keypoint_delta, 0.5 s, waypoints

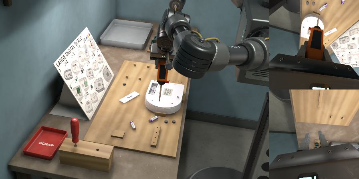R 238 736 1699, -1 99 14, -99 0 -12, 30. L 151 658 1233, 6 87 49, -99 0 12, 42. Base. Camera 936, 3 53 85, 100 -5 0

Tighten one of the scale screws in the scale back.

R501500499 L557510600575500503537500457 B500500500
